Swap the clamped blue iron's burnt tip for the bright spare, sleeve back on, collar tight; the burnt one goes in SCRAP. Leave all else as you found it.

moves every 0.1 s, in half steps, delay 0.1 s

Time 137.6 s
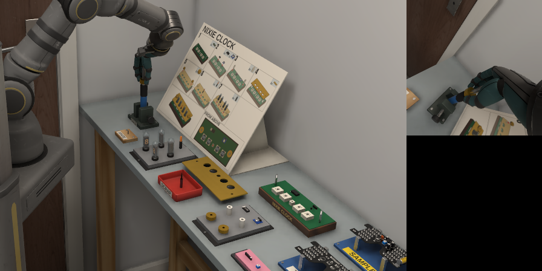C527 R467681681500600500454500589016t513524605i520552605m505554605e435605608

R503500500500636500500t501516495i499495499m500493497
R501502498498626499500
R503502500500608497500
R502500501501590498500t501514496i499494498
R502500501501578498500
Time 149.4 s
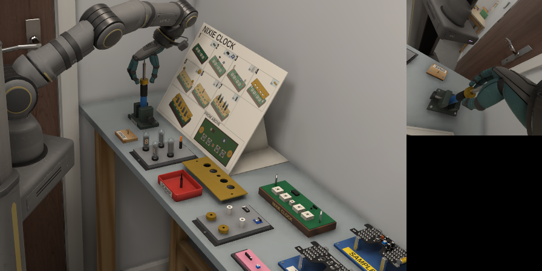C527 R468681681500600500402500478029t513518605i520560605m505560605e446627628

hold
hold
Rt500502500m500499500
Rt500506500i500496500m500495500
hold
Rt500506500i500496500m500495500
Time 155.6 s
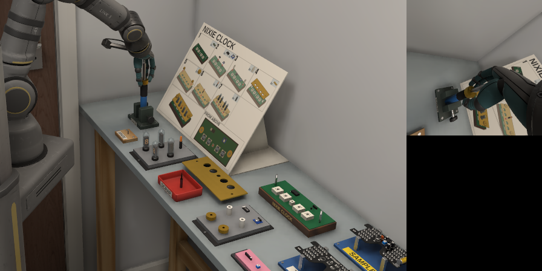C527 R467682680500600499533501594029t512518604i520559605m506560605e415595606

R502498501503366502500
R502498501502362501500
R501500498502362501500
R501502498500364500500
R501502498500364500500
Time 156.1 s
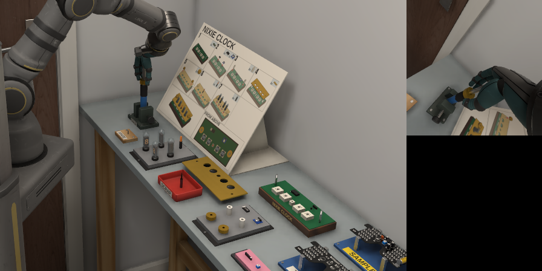C527 R468681681500600500443500582029t512518604i520559605m506560605e435605609

R501502498500364500500
R501500498498366499500
R500500500498384499500
R500498500498408499500
R498498499499440502500
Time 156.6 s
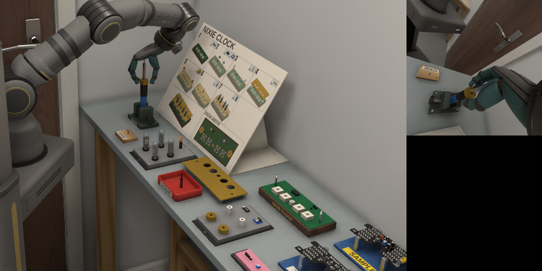C527 R468682681500600501400500500029t512518604i520559605m506560605e445623624

R498498499
hold
hold
hold
Rt500504500i500497500m500496500
Rt500505500i500495500m500495500
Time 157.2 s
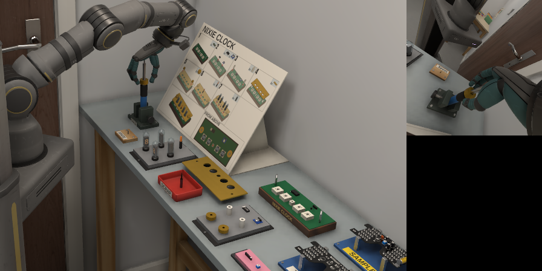C527 R468681681500600500404500474029t512518604i520559605m506560605e445627629

Rm500495500
Rt500504500i499495500m500495500
Rt500504500i499495500m500495500
Rt500499500i500495500m500500499
Rt500503499i500499499m500498499
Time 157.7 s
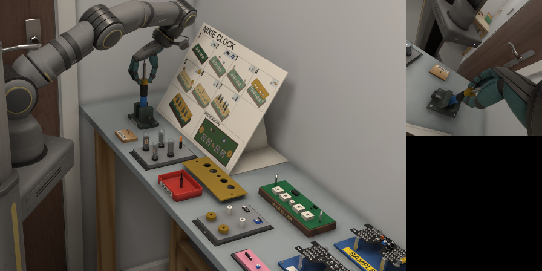C527 R468681681500600500403500474018t513523605i520553606m506555606e445627629

Rt501508498i499498499m500496498
Rt501509498
Rt500506499
R499500502500506500500t500506499i500497499
R499500502498522499500t501507498i500496499m499495498
R499500502500548497500t501508498
R502500501501584498500t501509498i499496499m499494499
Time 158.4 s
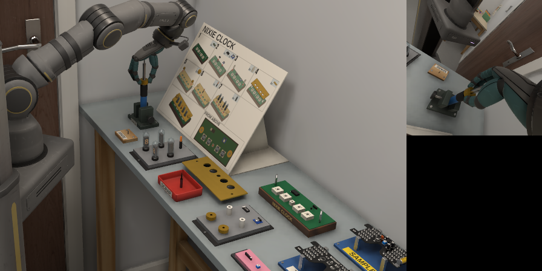C527 R468681681500600500402500480017t513524604i520553605m505554605e445627628

R500500500501614498500
R500500500502634501500i499495499m500495499
R500500500502640501500t500510497
R502500501502642501500
R502500501500640500500t501512497m500495498
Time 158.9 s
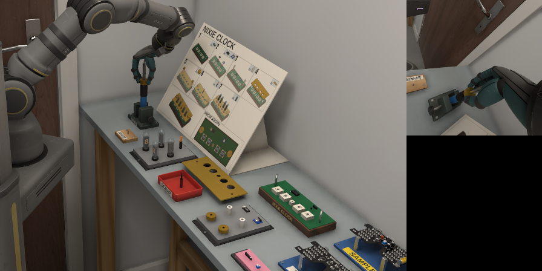C527 R467681681501600500420500560016t513524604i520553605m505553605e441612614

R502500501500640500500t501513496i499494498m500494497
R502500501500640500500
R501502498500636500500
R501502498500630500500
R501502498501612498500i498494498m500494498
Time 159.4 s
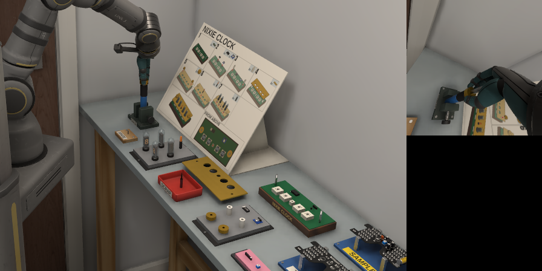C527 R467682681500600499508501600016t512525604i521552605m505554605e423597606

R502500501501594498500
R502500501501580498500
R502500501500574500500e455496524
R502500501500574500500
R502500501500574500500
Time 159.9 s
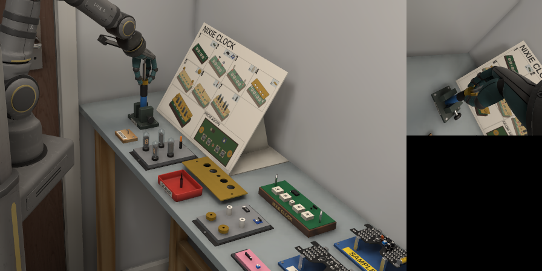C527 R467682681500600499567501574016t512525604i520553605m505554605e410594608

R502500501501576498500
R503500500501586498500
R503500500500606497500
R503500500498626499500
R503500500498638499500
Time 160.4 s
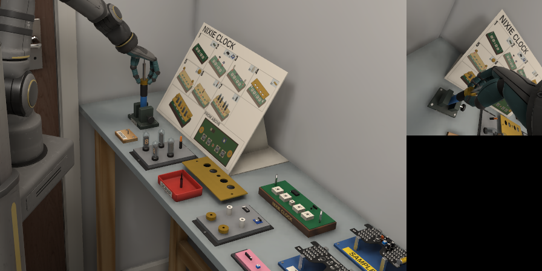C527 R467682681500600500598500521016t512525604i520553605m505554605e404595615

R503500500501630498500
R500500500500604500500
R500500500500572500500
hold
R500500500500516500500
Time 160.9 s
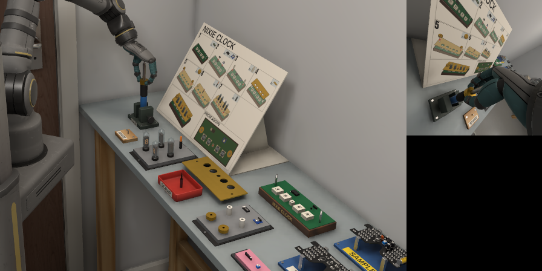C527 R468682681500600500584500446016t512524604i520553605m505553605e403604632

hold
hold
hold
R500500500500492500500t501507498i499496499m500497499
R500500500500482500500t500501500i500499500m500499500
R500498500500462500500t500499500i500501500m500501500
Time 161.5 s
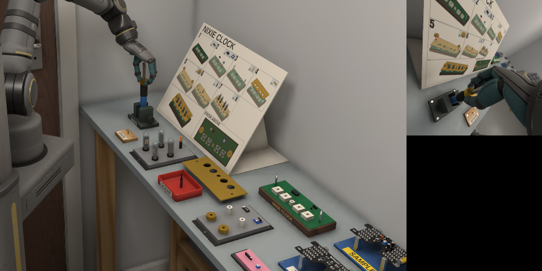C527 R468682681500600500583500445016t512524604i520553605m505553605e403605634

R500500500500440500500t500498500i500502500m500502500
R500500500500412500500t500498500i500502500m500502500
R500500500500390500500t500498500i500503500m500503500
R501500498500376500500t500496500i500504500m500504500
R498500499500374500500t499496500
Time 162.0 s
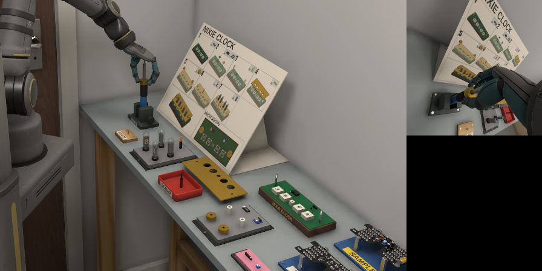C527 R468682681500600500600500496023t512521604i520556605m505557606e402599624

R500500500500388500500t500498500i500503500m500503500
R500498500500404500500
R503498500500418500500
R503498500500424500500i500501500e535498466
R503498500500426500500
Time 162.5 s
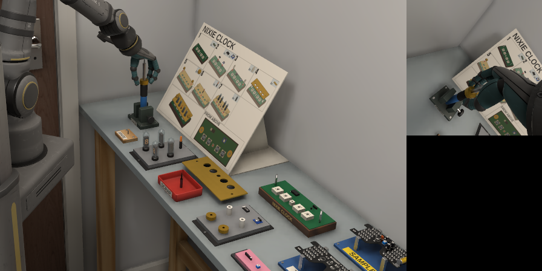C527 R467682681499600499576501565029t512518604i520559605m505560606e406594611

R504498501501426498500
R502498501500424500500
R500498503502410501500
R500498503502392501500
R502498504503376500500e590532499
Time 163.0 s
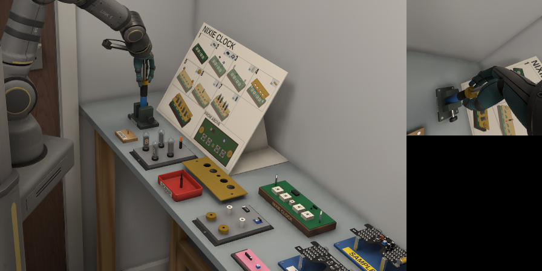C527 R467682680500600498529502596029t512518604i520560605m505560606e415595606

R503498502503370500500
R503498500502368501500
R503500500502368501500
R501500498500368500500
R501502498500370500500
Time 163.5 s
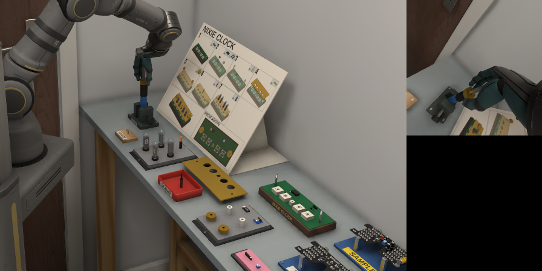C527 R468681681500600501440500580029t512518604i520560605m505560606e434604608

R501502498497370500500
R500502500497374500500
R500500500497392500500
R500500500500416500500
R498498499500448500500
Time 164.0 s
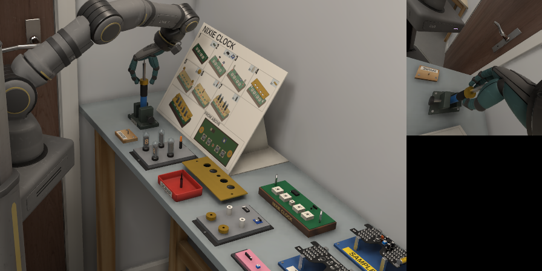C527 R468682681500600500400500504029t512518604i520560605m505560606e445621622

R498498499500474500500
hold
hold
hold
Rt501505500i500495500m500494500
hold
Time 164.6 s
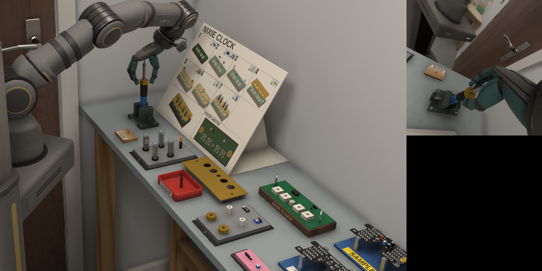C527 R468682681500600500401500487029t512518604i520560605m505560606e446625626

Ri500495500m500494500
Rt500504500i500495500m500494499
Rt500501500i500495500m500499499
Rt500499500i500498500m500499499
R502500501t501507498i499497499m500495498
Rt501515495i498494497m500492497
R502500501500508500500t501516495i498493497m500491497
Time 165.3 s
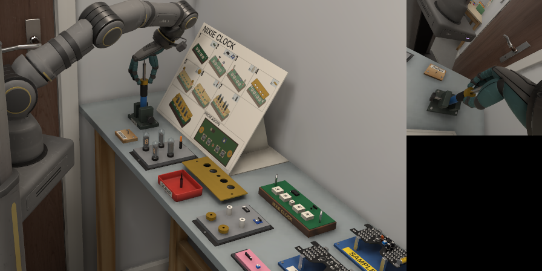C527 R468682681500600500401500488019t513522604i521554606m505554605e446625626

R500500500500526500500i498492497
R500500500500556500500
R500498500500592500500t502514496
R500498500500620500500
R500498500500636500500t502516496i499491498m500492497
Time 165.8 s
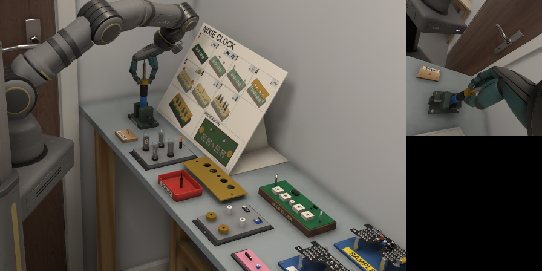C527 R468682681500600500401500514016t512525604i520554605m505553605e445620621

R502498501500642500500t503518494i499490497m499491496
R502500501500642500500t503521493i499489497m499490496
R502500501500642500500t503522492i498489496
R500500500500642500500
R501500498501636498500
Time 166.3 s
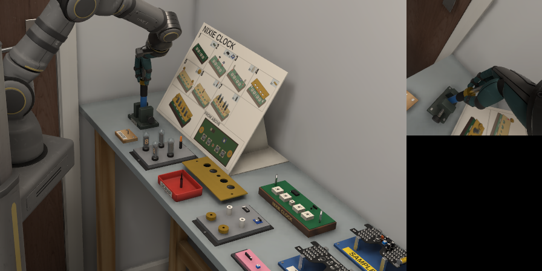C527 R468682681500600499458501591015t512524604i521552605m504551605e432602608

R501500498501624498500
R501500498500610500500
R501500498500598500500
R500500500500586500500
R499500502501578498500e449496525
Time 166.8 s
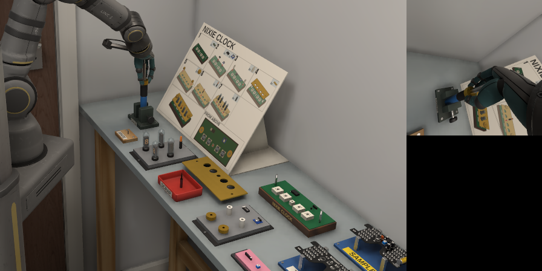C527 R468682681499600499544501590015t512526604i520554605m504552605e414595606

R500500503501576498500
R500500503498580499500
R502500501498588499500t506519493i498488496m500488495
R504498501498588496500
R504498501498584496500
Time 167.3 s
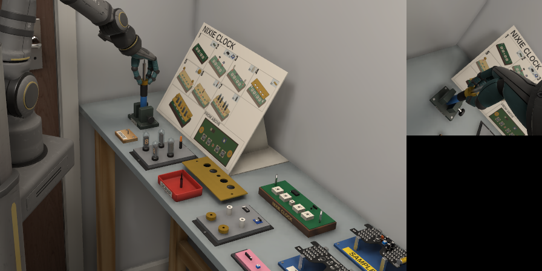C527 R467682681498600501582501557015t509526603i520553605m504554606e405594612

R503498500498572496500t509519493
R502498501497560498500
R502498501498540499500
R500498503498522499500t511520492m500490495
hold
